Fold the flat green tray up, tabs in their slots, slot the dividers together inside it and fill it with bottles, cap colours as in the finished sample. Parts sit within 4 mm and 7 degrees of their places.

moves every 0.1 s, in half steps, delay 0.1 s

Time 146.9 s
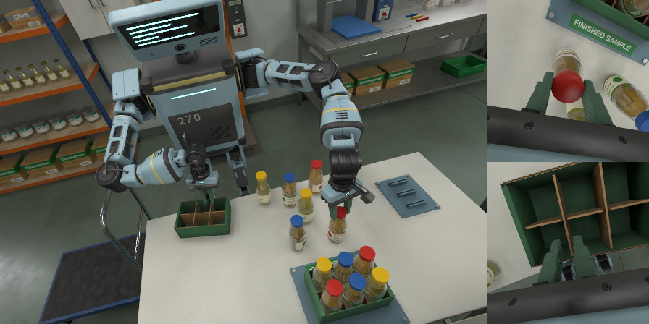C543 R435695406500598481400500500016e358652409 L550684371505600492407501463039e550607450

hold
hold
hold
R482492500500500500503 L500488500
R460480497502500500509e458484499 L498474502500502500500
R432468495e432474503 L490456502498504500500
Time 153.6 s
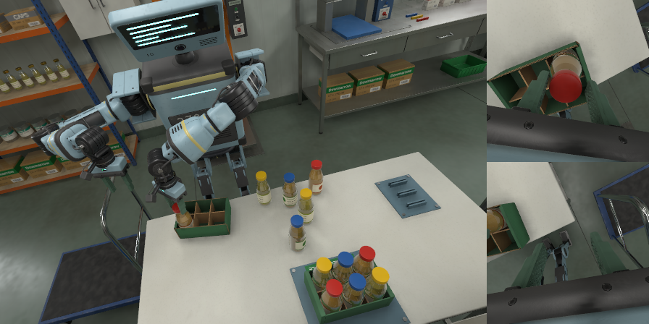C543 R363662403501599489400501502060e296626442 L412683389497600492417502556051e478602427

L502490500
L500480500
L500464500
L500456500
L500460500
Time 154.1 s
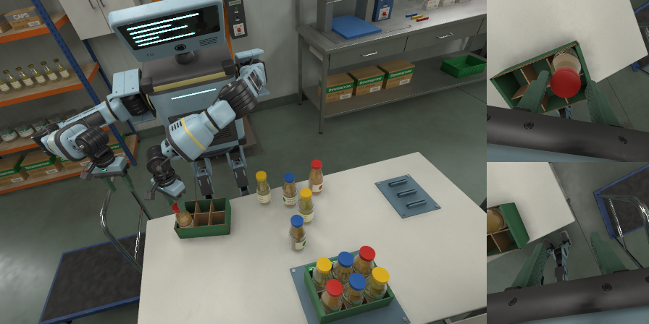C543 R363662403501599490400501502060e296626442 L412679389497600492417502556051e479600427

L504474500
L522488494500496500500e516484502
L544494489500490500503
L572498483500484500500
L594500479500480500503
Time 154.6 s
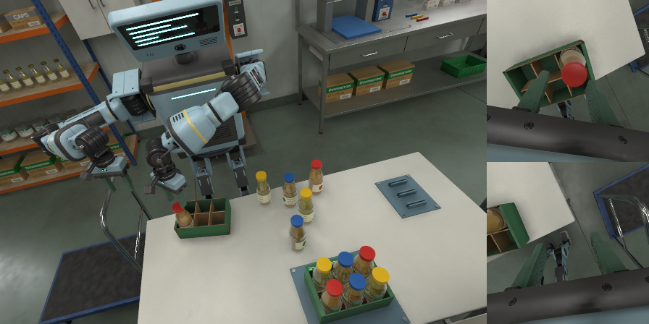C543 R363662403501599489400501502060e296626442 L416672388497600492415502553052e483596428

L604498476502478500500e578488505
L604498476502478500500e574486511
L602498476500478500500e572488513
L602500476500478500504e572494515
L604502476500478500500e568498515
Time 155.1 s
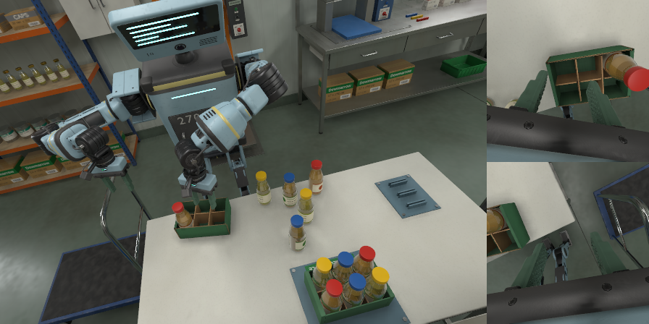C543 R363662403501599489400501502060e296625442 L444672382498600492406501535055e504592430

L604498476500478500500e564496519
L604498478500478500500
L604496476500478498503
L604498476500478498500
L602500476498478500500e548504521
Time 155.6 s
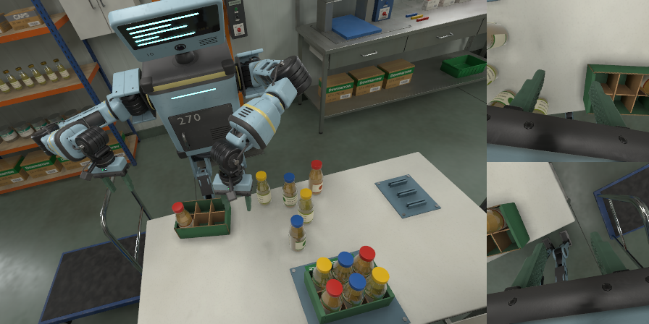C543 R363662403501599489400501502060e296625442 L472672376500600492401501515062e521593435

L602500474498478500500e544504521
L602498474500478500503e538506519
L604500476500478500500e536512517
R500498500 L600496476498480500500e532510516
L582498481498484498500
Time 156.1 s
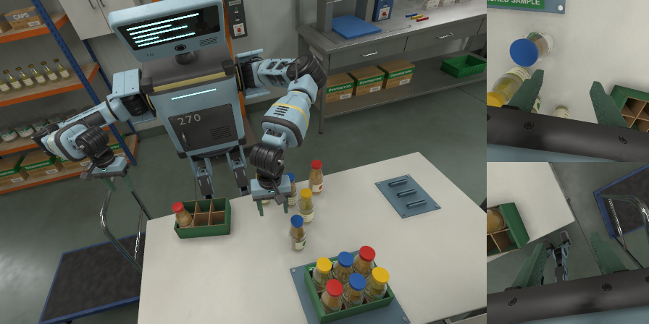C543 R363662403501599489400501502060e296626442 L501672369502600491400501494065e533595440

L558502487500488498500
L528500492500494500500
hold
hold
hold
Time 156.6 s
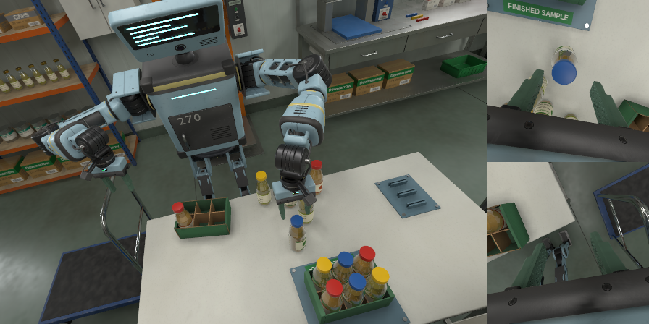C543 R363662403501599489400501502060e296626442 L514672366503600491401501485065e537597442

hold
L504518502500500500497
L508536502500500500492
L508548502
L504546498500500500497
L500538498
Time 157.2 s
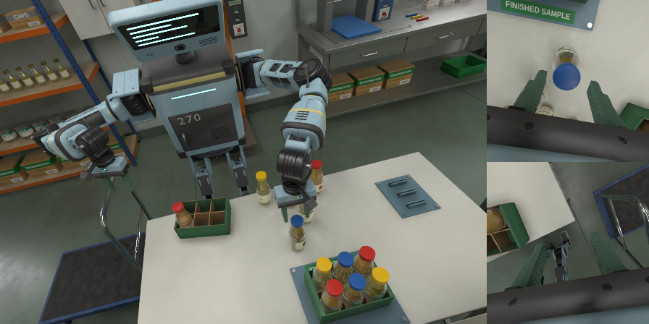C543 R363662403501599489400501502060e296626442 L515678367503600491401502485057e538600441

L500524498
L500510498
hold
hold
L500500500500500500460
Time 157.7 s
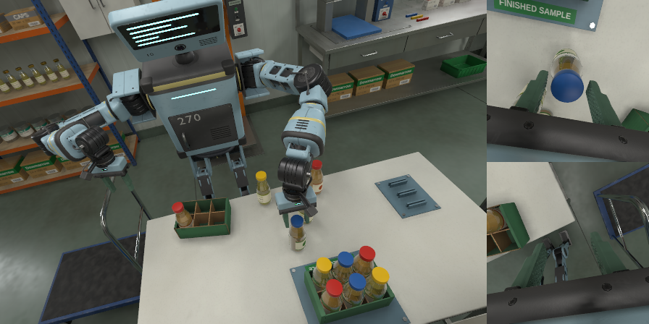C543 R363662403501599489400501502060e296626442 L515684366503600491401502485054e538604440

L500500500500500500460
L500500500500500500460
L500500500500500500460
hold
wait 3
L500488500
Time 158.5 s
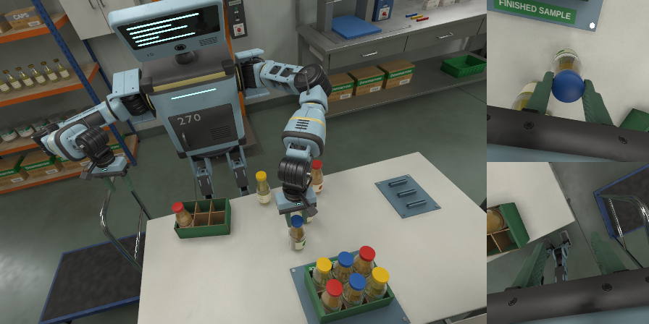C543 R363662403501599489400501502060e296626442 L515684366503600491401501485039e538604440

L498476502
L486462504498502500500
L472454510498508500500
L454438513500514500500
L438426517502516500500
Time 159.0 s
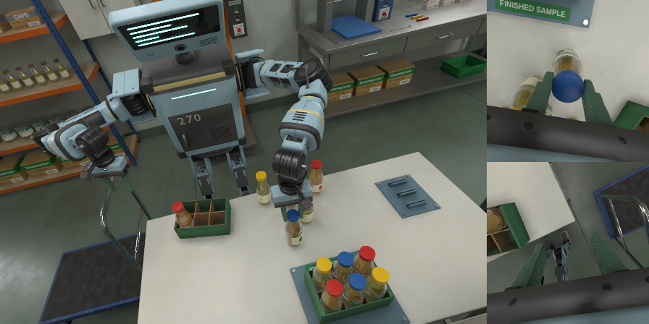C543 R363662403501599489400501502060e296626442 L511676368503600491401502489039e538600441

L430422519500518500500e478454500
L430426519500518500500e476454502
L426438521500518500500e474464498
L418454523500520500500e470472494
L412470525500520500500e464476489
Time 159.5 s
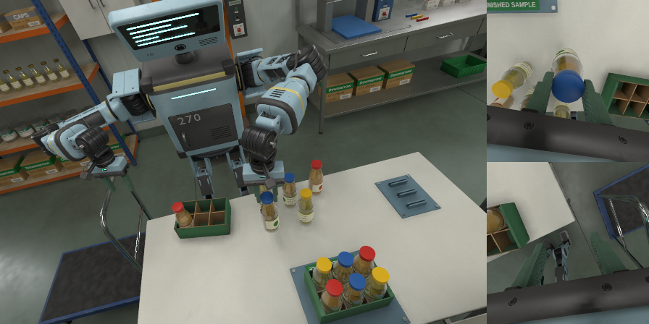C543 R363662403501599490400501502060e296626442 L492658373501600491400502506039e533589442

L406484527500518500500e460482485
L400494528500518500500e454488481
L400498528500520500500e450492479
L400494528500520500500e446492481
L400500528502520500500e442498479
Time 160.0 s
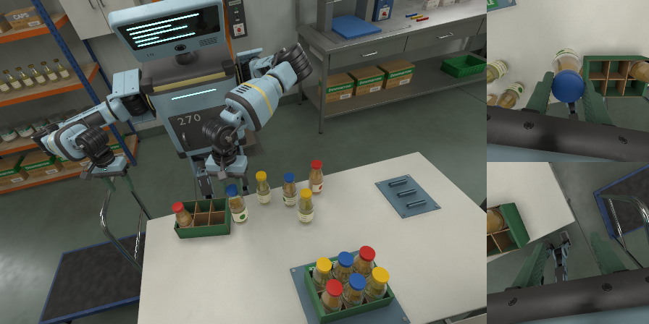C543 R363662403501599489400501502060e296626442 L465654379500600491403502524039e521585438

L398498528500520500500e438496481
L400500528500518500500e434498483
L400496528500518500500e434498487
L404496527500520500500e432500489
L422502523500516500500e442504489
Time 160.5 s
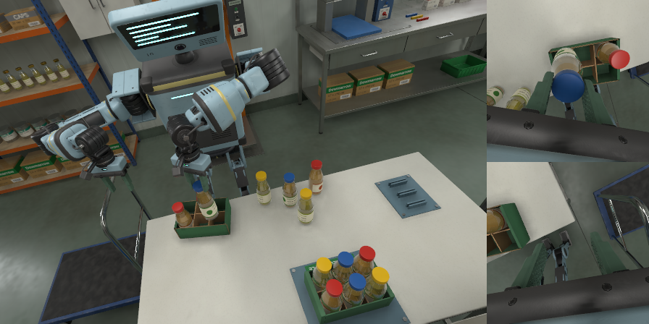C543 R363662403501599489400501502060e296625442 L438654387498600492409502541039e504584433

L446498515500510500500e460498497
L474498508
hold
L500498500
hold
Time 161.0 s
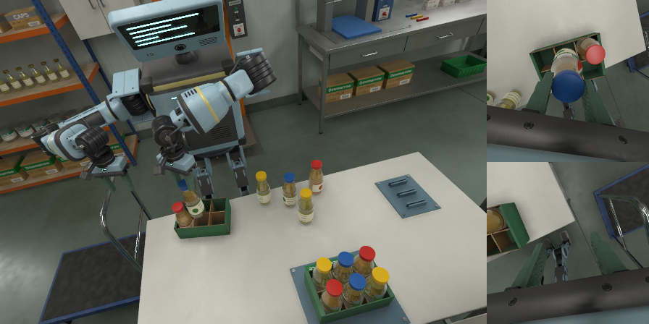C543 R363662403501599489400501502060e296625442 L427655390498600492412502547039e494585432

L500500500
L500512500
L502526500
L502536500500502502500
L502536500
L500534502500500500500
